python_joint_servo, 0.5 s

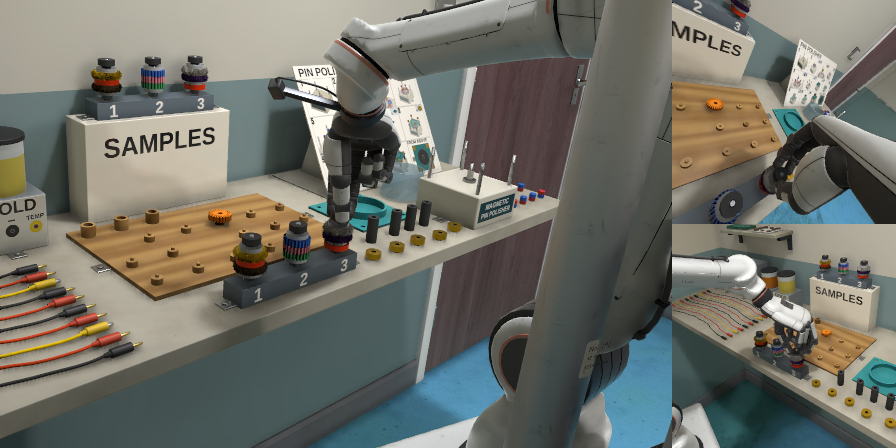R joints -15 -18 126 -53 62 53, 500 27 95, 1 0 -100, 80 -60 0, 15, tips 14 49 175, 34 84 177, 8 87 178, -14 58 81, -31 58 74. Torso joints 394. Base. Camera -359 558 463, 80 -49 -36, -49 -87 10
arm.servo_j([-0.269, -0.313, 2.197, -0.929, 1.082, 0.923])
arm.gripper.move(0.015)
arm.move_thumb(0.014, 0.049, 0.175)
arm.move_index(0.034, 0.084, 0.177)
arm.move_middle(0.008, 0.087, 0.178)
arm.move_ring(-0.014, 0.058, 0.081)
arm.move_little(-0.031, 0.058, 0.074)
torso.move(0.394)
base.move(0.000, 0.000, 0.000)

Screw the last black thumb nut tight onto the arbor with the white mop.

arm.servo_j([-0.354, -0.168, 2.066, -1.107, 1.450, 1.243])
arm.gripper.move(0.000)
arm.move_thumb(0.032, 0.083, 0.162)
arm.move_index(0.031, 0.069, 0.172)
arm.move_middle(0.008, 0.066, 0.168)
arm.move_ring(-0.014, 0.060, 0.080)
arm.move_little(-0.030, 0.059, 0.072)
